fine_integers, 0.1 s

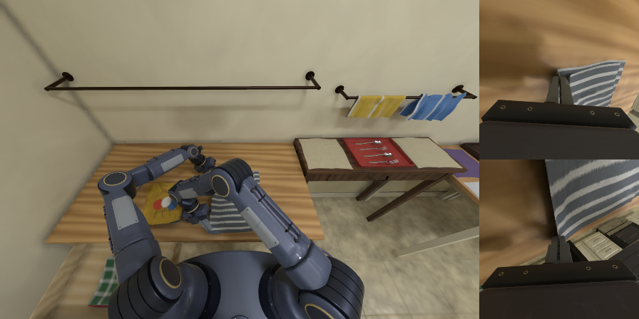R 295 143 848, -37 -43 -82, 1 -89 46, 2. L 602 143 846, 8 -46 -88, 0 -89 46, 2. Base. Head 0 49. Camera 52 2 1597, 66 0 -75, 0 -100 0
29488,14300,84786,26165,-1152,-5007,218,60220,14267,84612,26574,231,1070,239,0,0,0,2,8512

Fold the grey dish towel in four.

29877,14296,84819,26150,-1158,-5038,0,60809,14257,84616,26560,249,1103,0,24,-6,-1,-19,8506
